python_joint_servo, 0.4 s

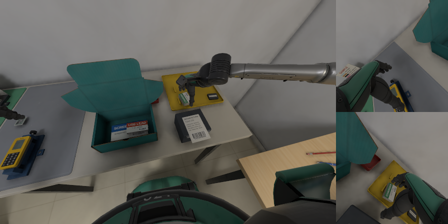R joints 104 63 -107 126 -127 59 -116, 477 -159 102, -1 0 -100, 98 20 0, 86, tips 15 -4 125, 21 97 125, 4 97 126, -13 97 121, -28 98 106. L joints -7 36 48 131 57 -98 -4, 358 442 150, 0 0 -100, -100 0 0, 96, tips 15 12 123, 21 -106 124, 4 -106 125, -13 -107 122, -28 -104 102. Torso joints 233. Base. Head -9 47. Camera 137 -12 474, 57 -11 -81, -16 -99 2
right.servo_j([1.822, 1.104, -1.863, 2.206, -2.220, 1.033, -2.023])
right.gripper.move(0.086)
right.move_thumb(0.015, -0.004, 0.125)
right.move_index(0.021, 0.097, 0.125)
right.move_middle(0.004, 0.097, 0.126)
right.move_ring(-0.013, 0.097, 0.121)
right.move_little(-0.028, 0.098, 0.106)
left.servo_j([-0.128, 0.623, 0.839, 2.291, 0.987, -1.702, -0.070])
left.gripper.move(0.096)
left.move_thumb(0.015, 0.012, 0.123)
left.move_index(0.021, -0.106, 0.124)
left.move_middle(0.004, -0.106, 0.125)
left.move_ring(-0.013, -0.107, 0.122)
left.move_little(-0.028, -0.104, 0.102)
torso.move(0.233)
base.move(0.000, 0.000, 0.000)
head.move(-0.159, 0.814)

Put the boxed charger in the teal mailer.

right.servo_j([1.747, 1.053, -1.885, 1.996, -2.232, 0.877, -2.131])
right.move_ring(-0.013, 0.098, 0.121)
left.servo_j([-0.129, 0.622, 0.840, 2.292, 0.988, -1.703, -0.070])
